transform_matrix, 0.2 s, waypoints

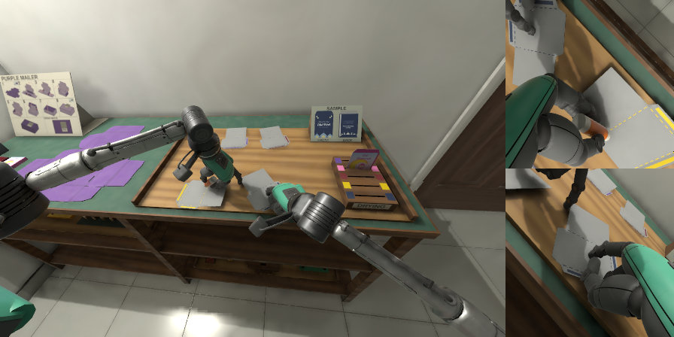R 487 77 765, 15 10 -98, 84 51 18, 0, tips 33 78 94, 29 110 121, 6 40 64, -10 37 58, -22 38 54. L 504 293 812, 13 63 -76, -19 77 61, 12, tips 15 -31 124, 21 -59 127, 4 -58 126, -19 -135 106, -20 -37 55. Base. Head 18 29. Camera 190 28 1204, 69 27 -67, 30 -95 -7
right matrix: -0.520 0.840 0.152 0.487 0.854 0.511 0.100 0.077 0.007 0.182 -0.983 0.765; gripper: 0.000; thumb: 0.033 0.078 0.094; index: 0.029 0.110 0.121; middle: 0.006 0.040 0.064; ring: -0.010 0.037 0.058; little: -0.022 0.038 0.054
left matrix: -0.973 -0.192 0.132 0.504 -0.067 0.772 0.632 0.293 -0.223 0.606 -0.764 0.812; gripper: 0.012; thumb: 0.015 -0.031 0.124; index: 0.021 -0.059 0.127; middle: 0.004 -0.058 0.126; ring: -0.019 -0.135 0.106; little: -0.020 -0.037 0.055
base: 0.000 0.000 0.000
head: 0.315 0.511

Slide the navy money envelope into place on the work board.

right matrix: -0.516 0.843 0.150 0.486 0.856 0.510 0.080 0.076 -0.009 0.170 -0.985 0.764; thumb: 0.033 0.078 0.095; index: 0.028 0.107 0.122; ring: -0.010 0.037 0.059; little: -0.021 0.038 0.054
left matrix: -0.971 -0.189 0.146 0.536 -0.056 0.774 0.631 0.285 -0.232 0.604 -0.762 0.812; gripper: 0.000; thumb: 0.017 -0.043 0.121; index: 0.021 -0.051 0.124; middle: 0.004 -0.053 0.123; ring: -0.020 -0.135 0.106
head: 0.305 0.512
